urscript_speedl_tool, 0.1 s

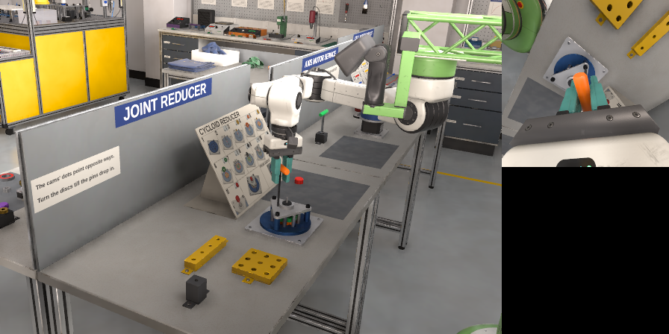R 105 538 1304, 0 100 0, -93 0 -37, 21. Base. Camera 1570, 2 36 93, 100 -4 0

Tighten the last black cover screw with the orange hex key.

speedl(in_tool([0.000, 0.000, 0.000, 0.00, 0.00, 0.00]), a=5)
rq_move(254)
set_base([0.000, 0.000, 0.00])
